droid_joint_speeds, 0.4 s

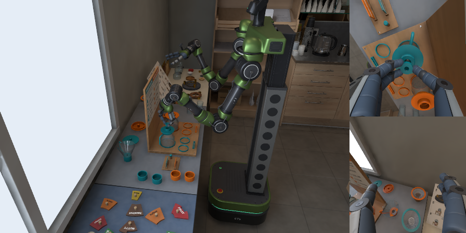R joints 23 22 127 82 -103 71, 597 -219 397, 85 40 -34, 42 -91 0, 126, tips 0 -75 146, 12 74 147, -12 74 147. L joints 14 15 121 23 -103 153, 528 291 175, -3 2 -100, 91 -41 -3, 16, tips 0 17 145, 12 -17 146, -12 -16 146. Torso joints 573. Base. Camera 248 1663 1075, 14 -84 -52, -99 -16 -1

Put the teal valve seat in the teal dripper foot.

[0.00, 0.00, 0.00, 0.00, 0.00, 0.00, 0.00, 0.000, 0.000, 0.000, 0.000, 0.000, 0.000, 0.000, 0.000, 0.000, 0.01, -0.02, -0.02, 0.02, 0.04, 0.00, 0.99, 0.000, 0.000, 0.000, 0.000, 0.000, 0.000, 0.000, 0.000, 0.000, 0.000, 0.000, 0.000, 0.000]
